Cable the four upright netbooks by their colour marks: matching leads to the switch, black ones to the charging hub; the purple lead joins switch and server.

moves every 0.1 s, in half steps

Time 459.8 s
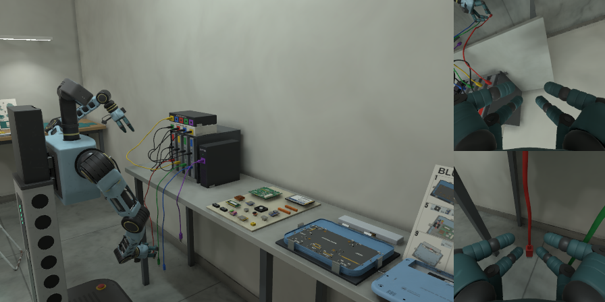C514 R402732664543535583589500455036t519474611i519526611m481518631r481482631e405652581 L366589727550585516469500595037t519527611i519474611m481481631r481518631e275584710

hold
hold
hold
hold
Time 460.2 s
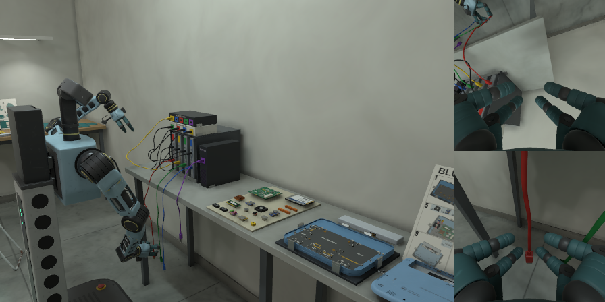C514 R403732666543535583589500455036t519474611i519526611m481518631r481482631e405652582 L366589727550585516469500595037t519527611i519474611m481481631r481518631e275584710

hold
hold
hold
hold
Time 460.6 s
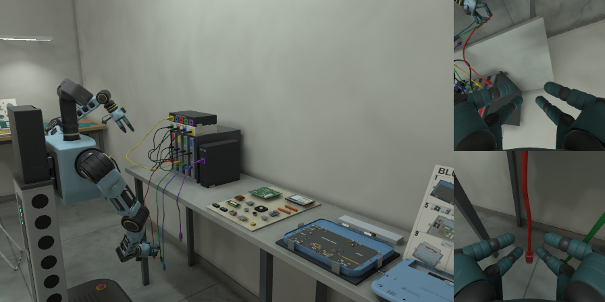C514 R403732666543535583589500455036t519474611i519526611m481518631r481482631e405652582 L366589727550585516469500595037t519527611i519474611m481481631r481518631e275584710

hold
hold
hold
hold
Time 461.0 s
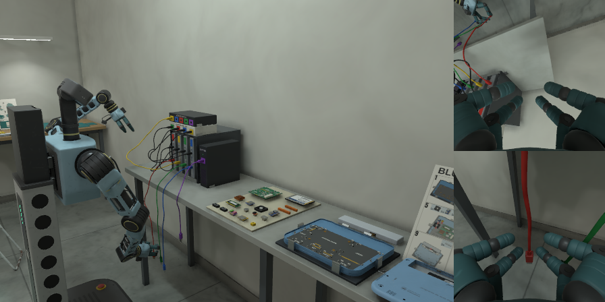C514 R403732666543535583589500455036t519474611i519526611m481518631r481482631e405652582 L366589727550585516469500595037t519527611i519474611m481481631r481518631e275584710

hold
Rm500498500r500501500
Rm500481494r500518494
Rm500479491r500520491
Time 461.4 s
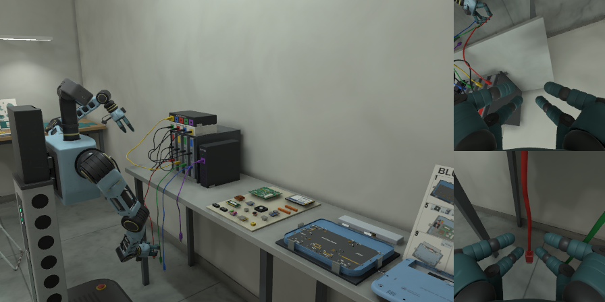C514 R403732666543535583589500455036t519474611i519526611m481514630r481486630e405652582 L366589727550585516469500595037t519527611i519474611m481481631r481518631e275584710

Rm500480490r500520490
Rm500481489r500519489
hold
hold
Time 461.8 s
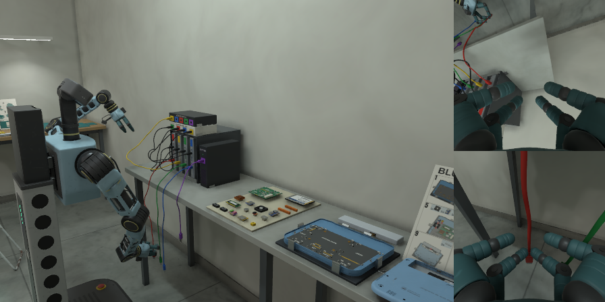C514 R403732666543535583589500455036t519474611i519526611m481508628r481491628e405652582 L366589727550585516469500595037t519527611i519474611m481481631r481518631e275584710

hold
hold
hold
hold
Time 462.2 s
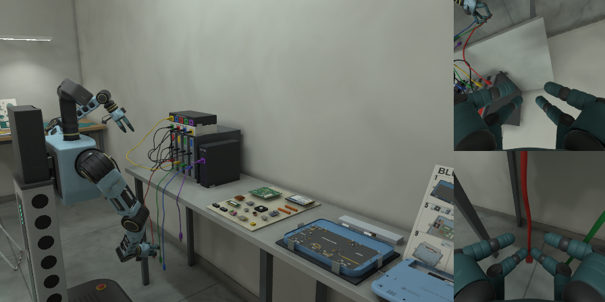C514 R403732666543535583589500455036t519474611i519526611m481508628r481491628e405652582 L366589727550585516469500595037t519527611i519474611m481481631r481518631e275584710

R489490478
R479480457
R470472439502500503500
R470470434504500511500
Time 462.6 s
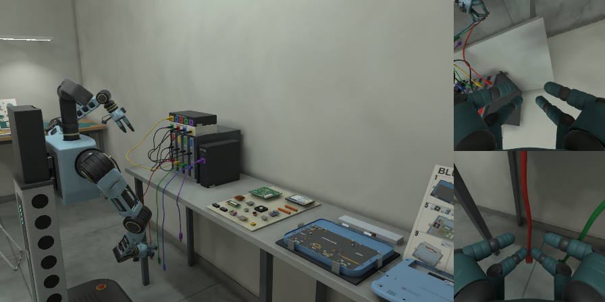C514 R400730661542536583589500455036t519474611i519526611m481508628r481491628e409652578 L366589727550585516469500595037t519527611i519474611m481481631r481518631e275584710

R472470442507502531500
R478472455509502550500
R476470468510504564500
R471466478510506571500e551474465
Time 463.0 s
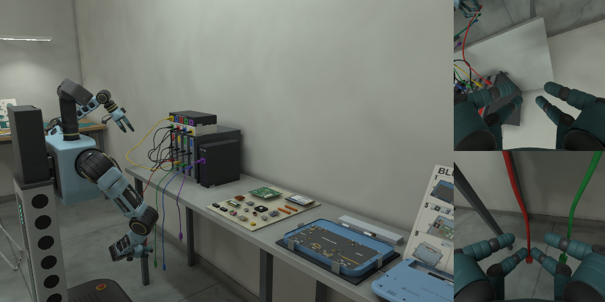C514 R395726652534542584586523454036t519474611i519526611m481508628r481491628e418650570 L366589727550585516469500595037t519527611i519474611m481481631r481518631e275584710

R462460490505510574500
R453454503500510574500
R444444515498512574500
R435436525493514574500
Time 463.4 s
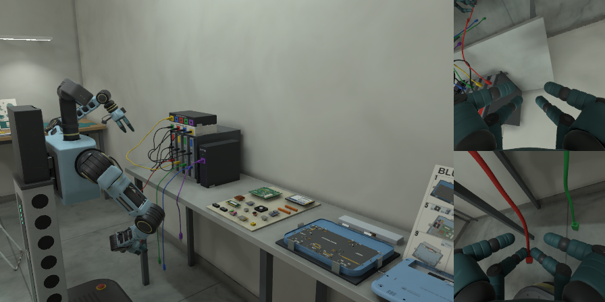C514 R387719652519552583565557449036t519474611i519526611m481508628r481491628e424646566 L366589727550585516469500595037t519527611i519474611m481481631r481518631e275584710

R427424534489516572500
R421414540485516572500
R417400545481518570500
R417388548477520567500
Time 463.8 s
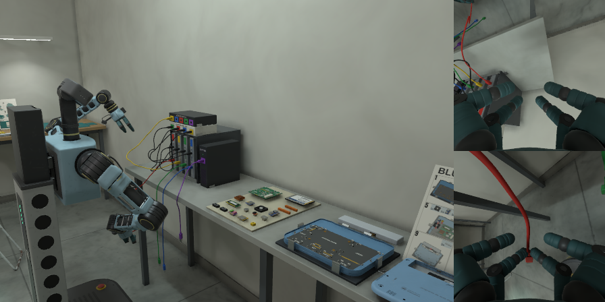C514 R375705658503563577531573439036t519474611i519526611m481508628r481491628e426643568 L366589727550585516469500595037t519527611i519474611m481481631r481518631e275584710

R417376545474520562500
R421368540471522557500
R427362534470522551500
R435356527468524547500
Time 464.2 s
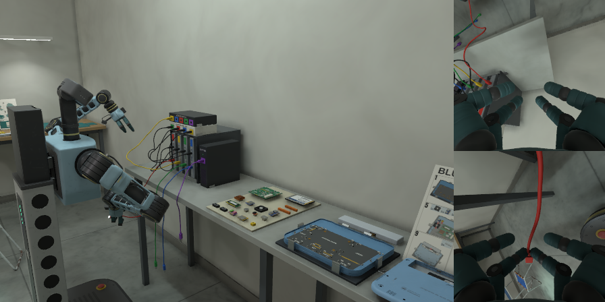C514 R361684666489573567497567426036t519474611i519526611m481508628r481491628e426640580 L366589727550585516469500595037t519527611i519474611m481481631r481518631e275584710

R445350521469526542500
R453346512469526537500
R464344505468528533500
R473344498468530528500
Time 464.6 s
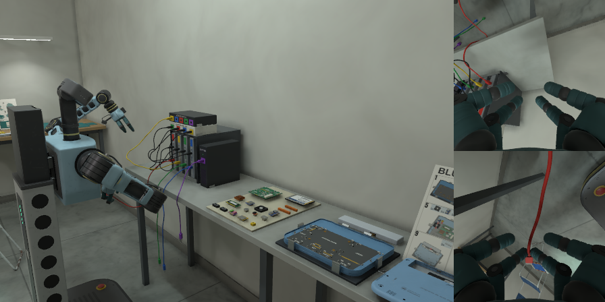C514 R353659669481581555471549418036t519474611i519526611m481508628r481491628e421636593 L366589727550585516469500595037t519527611i519474611m481481631r481518631e275584710

R483342491469532526500
R492342486469534523500e472432582
R502342480471536517500e498392578
R511344475472538515500e519358568
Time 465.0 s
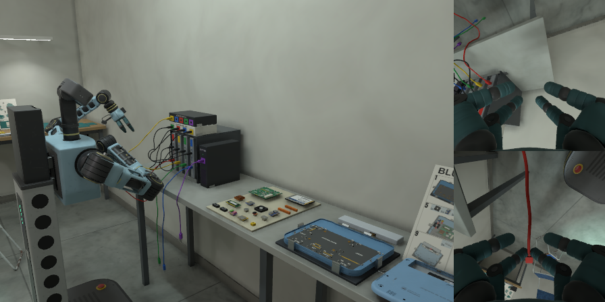C514 R351632667478587544450529418036t519474611i519526611m481508628r481491628e417625607 L366589727550585516469500595037t519527611i519474611m481481631r481518631e275584710

R521344469472542512500e533336548
R531346465472544512500e539322523
R538348463473546509500e538318498 Le501502502
R548352460475550508500e537318473
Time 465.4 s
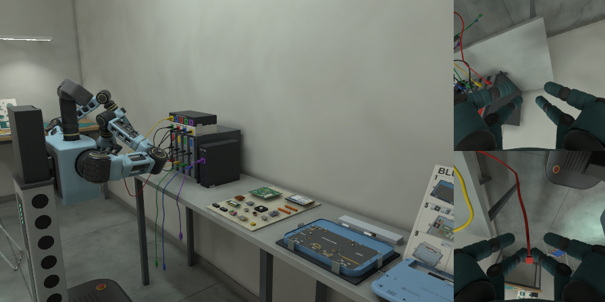C514 R355607661482592535430513430036t519474611i519526611m481508628r481491628e423597613 L366589727550585516469500595037t519527611i519474611m481481631r481518631e275584710

R559356458476554507500e534318447
R568360457480558505500e528322423
R579364460480564502500e518328401
R588370464482568501500e503342389
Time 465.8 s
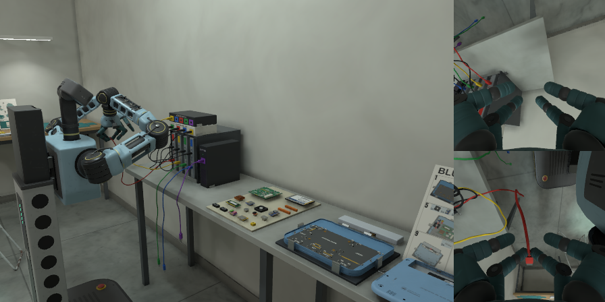C514 R366584654489596527411503454036t519474611i519526611m481508628r481491628e428567602 L366589727550585516469500595037t519527611i519474611m481481631r481518631e275584711

R598382469487572501500e492370393
R603396473491574501500e484396400
R606416483496576498500e478416413
R609434491500576496500e478440432
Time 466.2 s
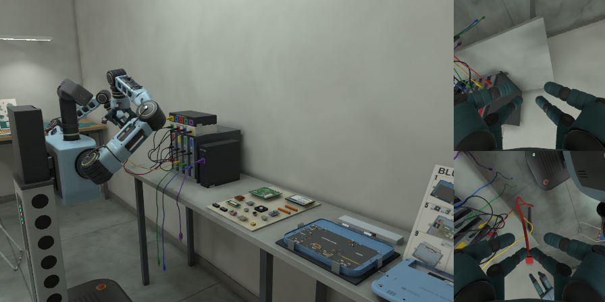C514 R383566650499597522400501495036t519474611i519526611m481508628r481491628e426548585 L366589727550585516469500595037t519527611i519474611m481481631r481518631e275584711

R609454502503576493500e483462456
R606472513507576491500e483472471
R604490526510576489500e482476478
R600502535514574489500e484482489
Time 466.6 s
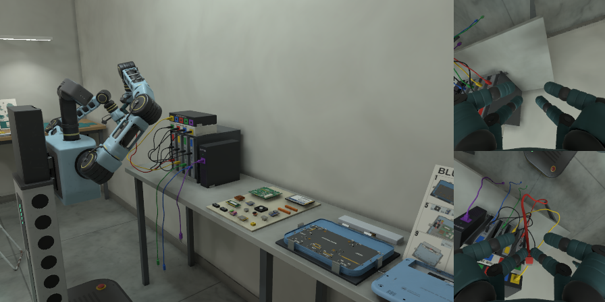C514 R401560652512597522407503538036t519474611i519526611m481508628r481491628e423542578 L366589727550585516469500595037t519527611i519474611m481481631r481518631e275584711

R595516546519572489500e489492502
R589526552522570489500e494500513
R580534555520558490500e498506520
R571536553515542491500
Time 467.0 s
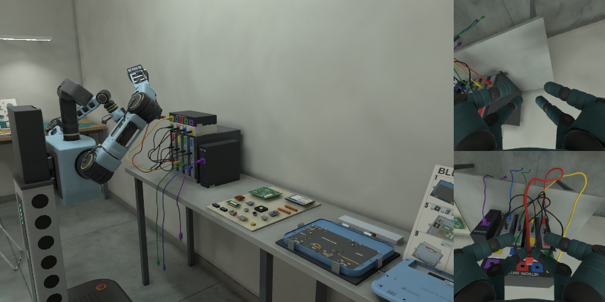C514 R416563660526593524430502571036t519474611i519526611m481508628r481491628e421541579 L366589727550585516469500595037t519527611i519474611m481481631r481518631e275584711

R561536547510524494500
R552532541
R535522528
hold
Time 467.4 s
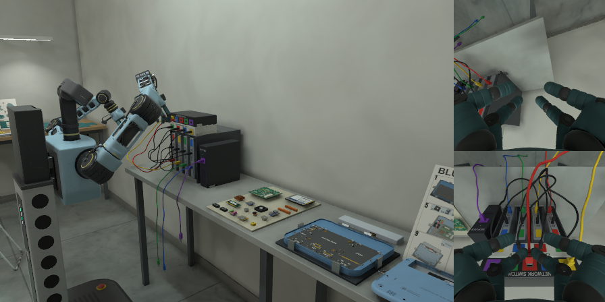C514 R426568667531592524438500578036t519474611i519526611m481508628r481491628e422543583 L366589727550585516469500595037t519527611i519474611m481481631r481518631e275584710

hold
hold
hold
hold
R501500497
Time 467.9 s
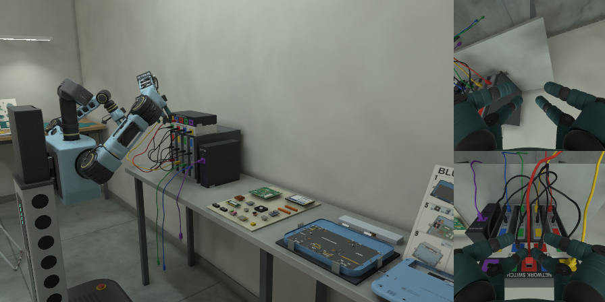C514 R426569668531592525438500578036t519474611i519526611m481508628r481491628e423544583 L366589727550585516469500595037t519527611i519474611m481481631r481518631e275584710

R501500497
hold
R502500496
hold
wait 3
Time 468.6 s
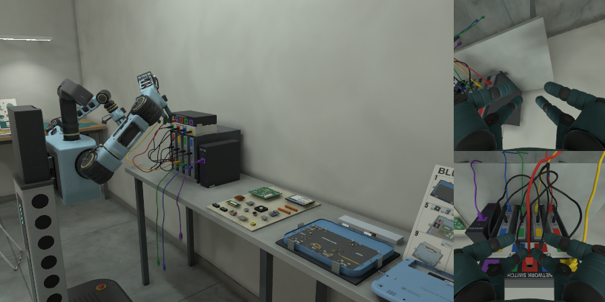C514 R427569668531592525438500578036t519474611i519526611m481508628r481491628e423544583 L366589727550585516469500595037t519527611i519474611m481481631r481518631e275584710

R504500502498502501500
R510500505495502503500
R514500508
R514500508
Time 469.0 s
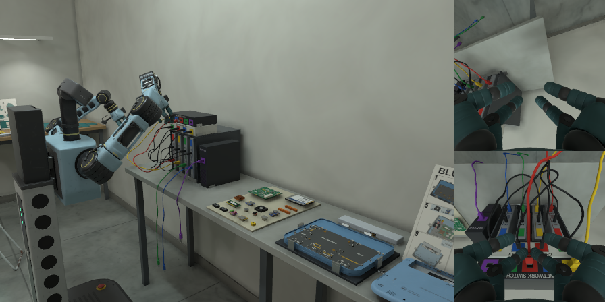C514 R428569669530593522438501579036t519474611i519526611m481508628r481491628e422545585 L366589727550585516469500595037t519527611i519474611m481481631r481518631e275584710

R512498509
R511498507
R513498506
R513498506
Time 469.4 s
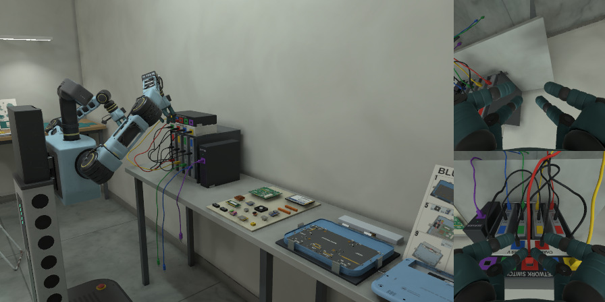C514 R431569671530593522438501579036t519474611i519526611m481508628r481491628e422545587 L366589727550585516469500595037t519527611i519474611m481481631r481518631e275584710

R514498508
R511500507
R510500505
hold
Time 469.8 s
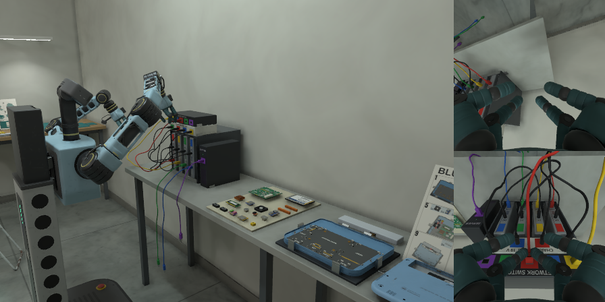C514 R432569672530593522438501579036t519474611i519526611m481508628r481491628e421546589 L365588727550585516469500595037t519527611i519474611m481481631r481518631e275584710

hold
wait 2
R508500502
R513502506
R515502510
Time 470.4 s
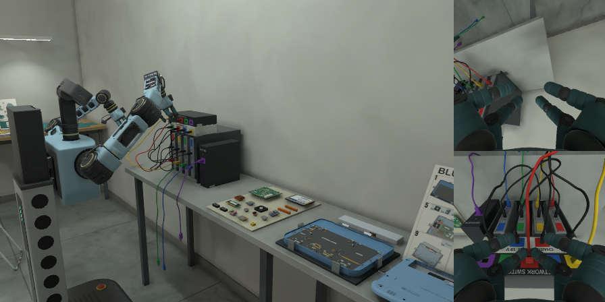C514 R433569673530593522438501579036t519474611i519526611m481508628r481491628e421546590 L365588727550585516469500595037t519527611i519474611m481481631r481518631e275584711

R518502510
R518502510
R518502510
R521504511
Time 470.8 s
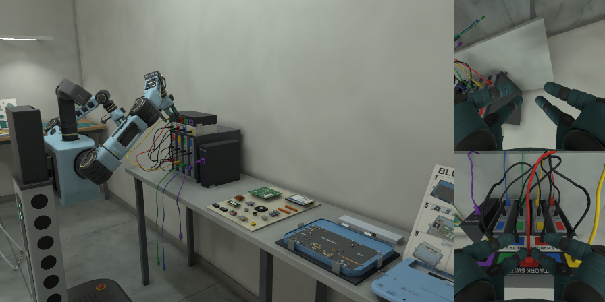C514 R433569674530593522438501579036t519474611i519526611m481508628r481491628e421547591 L365588726550585516469500595037t519527611i519474611m481481631r481518631e275584711

R522506513
R522506513
R521504511
R512502504e495494499
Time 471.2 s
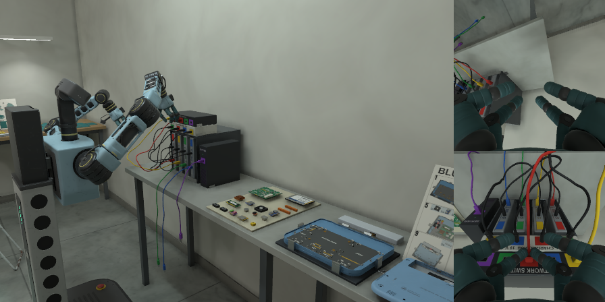C514 R433569674530593522438501579036t519474611i519526611m481508628r481491628e421547592 L365588726550585516469500595037t519527611i519474611m481481631r481518631e275584710

R502500496
R500500496
hold
hold
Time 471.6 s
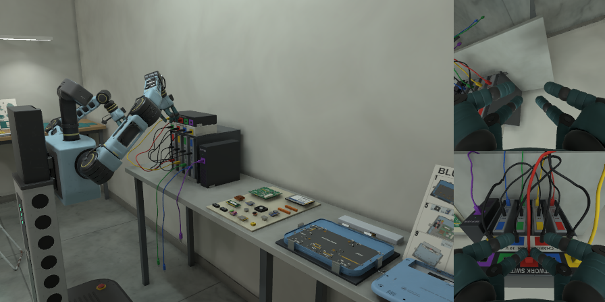C514 R433569673530593522438501579036t519474611i519526611m481508628r481491628e421546590 L366589727550585516469500595037t519527611i519474611m481481631r481518631e275584711

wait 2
Rm500510499r500490499
Rm500509498r500491498
Rm500509498r500491498
Rm500510500r500490500
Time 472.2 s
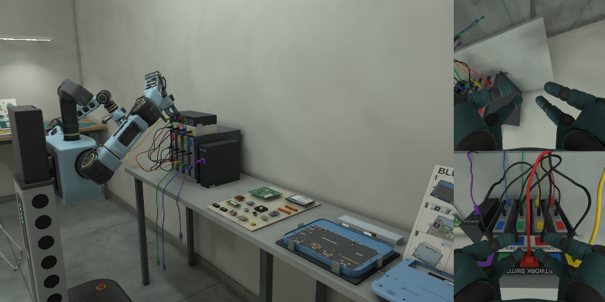C514 R434569674530593522438501579036t519474611i519526611m481516626r481482626e421546590 L366589727550585516469500595037t519527611i519474611m481481631r481518631e275584711

Rm500504503r500496503
Rm500500504r500501504
hold
Rm500498502r500503502
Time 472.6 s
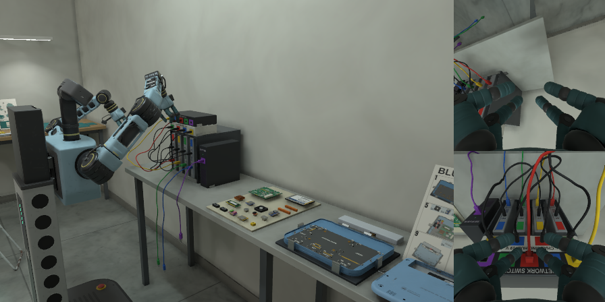C514 R433569673530593522438501579036t519474611i519526611m481519630r481481630e421546590 L366589727550585516469500595037t519527611i519474611m481481631r481518631e275584711

hold
Rm500500501
Rr500500501
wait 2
R492476491 L499526487502502503500
R486454480 L495558475505506509500
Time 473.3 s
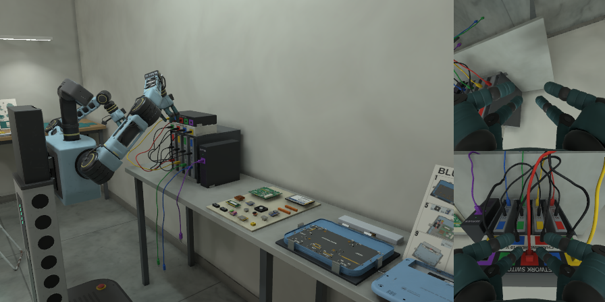C514 R433567673530593522438501579036t519474611i519526611m481518631r481482631e420546590 L366591726549585516470499595037t519527611i519474611m481481631r481518631e275584710

R489440455502496499500 L477596477509510515500
R502444426503492498500 L459622485511514522500
R530470398505490497500e548488397 L440632501512518523500
R552498380507488496500e565504370 L428634515511520526500e448570459
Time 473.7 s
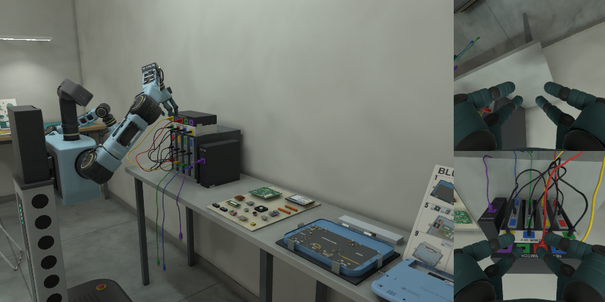C514 R434559661531592526435500576036t519474611i519526611m481518631r481482631e423543581 L358611725541589518478490597037t519527611i519474611m481481631r481518631e269592707

R566522369508488498500e571524357 L419632528512522528500e450570451
R570536367508488498500e567542355 L417630536512524528500e453564449
R569542366505486497500e554556356 L416632539512528528500e456550447
R566544365505484497500e541566359 L419634539513530530500e461536451
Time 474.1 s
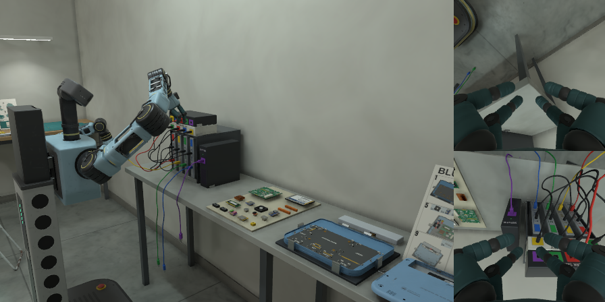C514 R446565640531589533429498571036t519474611i519526611m481518631r481482631e434548556 L345634731530594519495482598037t519527611i519474611m481481631r481518631e260604698

R563542364504482495500e527574362 L427640534513534530500e469522456
R563542364506480494500e515582365 L438644525516538530500e476510468
R563542364505480492500 L457652507517544529500e484496481
R563542364505480492500 L476654487519550528500e495470503
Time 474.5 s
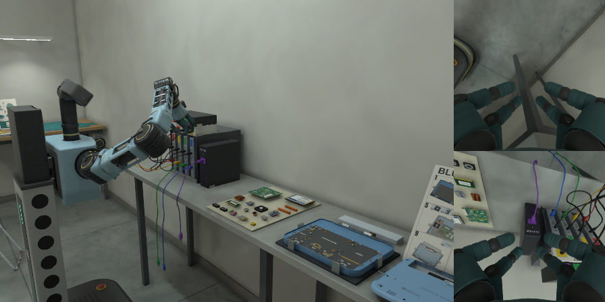C514 R457572618530587540422498562036t519474611i519526611m481518631r481482631e437562533 L335659735519596521521475594037t519527611i519474611m481481631r481518631e255606692

R562542370503480493500 L499650463522554524500e517448532
R560538378501482495500 L521644441522556522500e541438561
R552532396501488497500 L541634420522558517500e570450582
R541524420501492497500 L555624404522558513500
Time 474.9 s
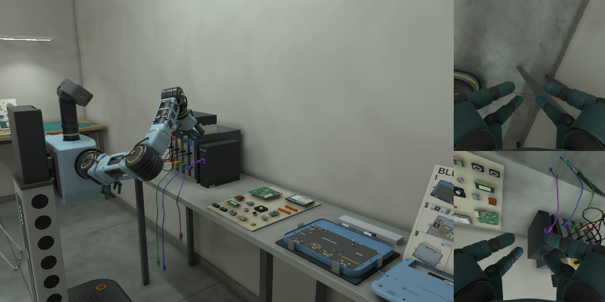C514 R466578598528585545416499554036t519474611i519526611m481518631r481482631e434576517 L338682726514595529553468579037t519527611i519474611m481481631r481518631e260598700

R523514449 L565614394521556508500e618508588
L569606386522554506500e633542579
L572598380521552504500
L577592375523552503500
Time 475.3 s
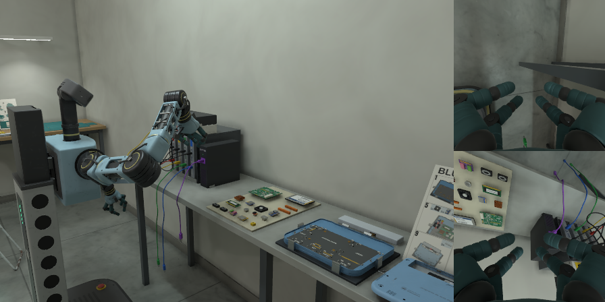C514 R469579594528585545415500553036t519474611i519526611m481518631r481482631e432580513 L350700708519591536576463554037t519527611i519474611m481481631r481518631e281602714

L578584374526552501500
L578578374528552500500
L577574372529554499500
L577572372531556498500
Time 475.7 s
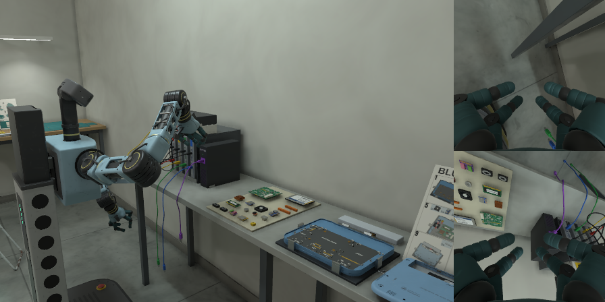C514 R469579594528585545415500553036t519474611i519526611m481518631r481482631e432580513 L363714687531585544588457521037t519527611i519474611m481481631r481518631e308619715

L578570369536558497500e615614419
L576566370538560498500e602608402
L574562374543560498500e589596391
L571556381545562497500e568586387
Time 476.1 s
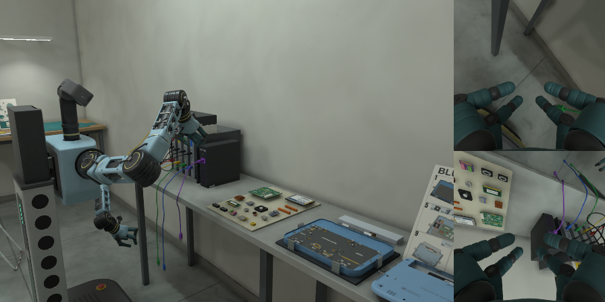C514 R469579594528585545415500553036t519474611i519526611m481518631r481482631e432580513 L376725666547573549588456481037t519527611i519474611m481481631r481518631e327638700

L565548391547562497500e543576388
L558542402547560497500e523564395
L549534419550560498500e505552404
L542528433552558497500e492544416
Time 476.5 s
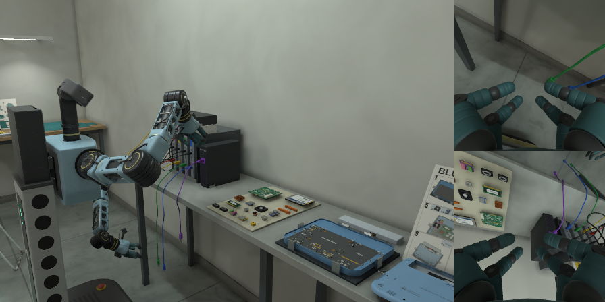C514 R469579594528585545415500553036t519474611i519526611m481518631r481482631e432580513 L387732650565559548573466441037t519527611i519474611m481481631r481518631e333650681

L534522447555558498500e484534430
L527518460555556498500e479530445
L521514473555554498500e478522460
L520510486553550499500e477516474
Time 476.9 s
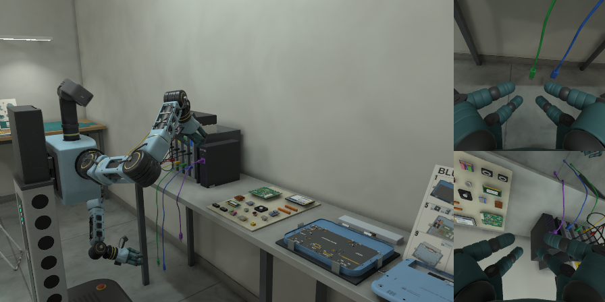C514 R469579594528585545415500553036t519474611i519526611m481518631r481482631e432580513 L392734642581543541550488414037t519527611i519474611m481481631r481518631e330655670

L531506505538536498500e491506489
L542502519
L535500519
L522500513
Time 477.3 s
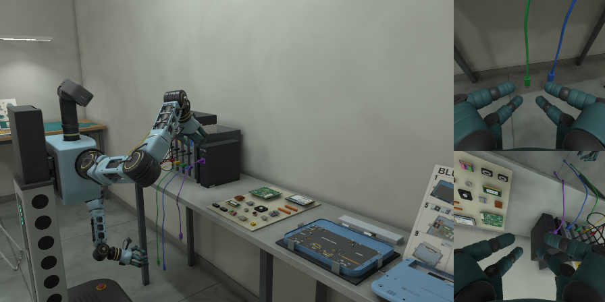C514 R469579594528585545415500553036t519474611i519526611m481518631r481482631e432580513 L398735644585537536539500408037t519527611i519474611m481481631r481518631e329656668

L508500505
hold
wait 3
R497498502 L498500504
R495496503
